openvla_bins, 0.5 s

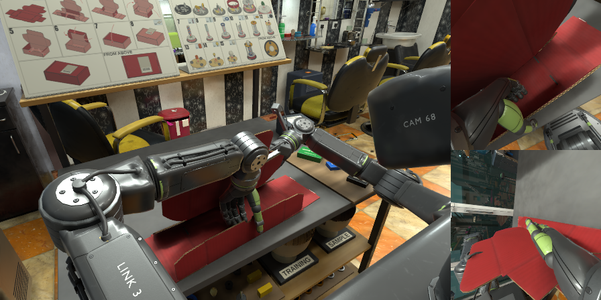R 85 47 658, -29 34 -89, -76 48 43, 29, tips 56 104 74, 27 142 99, 5 153 102, -17 145 97, -32 122 88. L 63 182 641, 27 95 16, 44 2 -90, 59, tips 16 -12 124, 21 -88 124, 4 -85 125, -13 -83 122, -27 -85 109. Base. Camera 1366, -3 -87 -49

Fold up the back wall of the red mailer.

87 81 172 52 187 105 75 128 128 128 128 128 128 128 128 128 128 128 128 125 127 127 130 136 129 172 113 152 143 128 128 128 128 130 128 128 132 128 128 131 128 128 132 128 128 128 128
